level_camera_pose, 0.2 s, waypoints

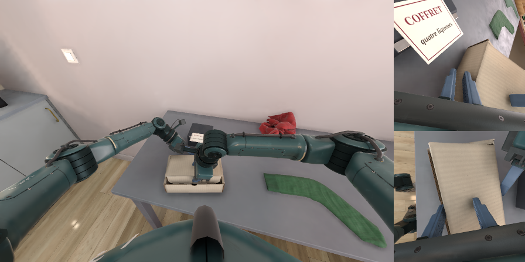R -5 466 291, -25 95 20, -2 -21 98, 51. L -15 518 418, 75 63 -21, 24 -54 -81, 14. Base. Head 3 42. Camera 571, 0 67 74, 100 0 0
R499617323475595520498479598051 L496630355575563479524446419014 B500500500 E500500

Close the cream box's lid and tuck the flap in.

R499619322475597503499497600050 L496630354574564479524446419014
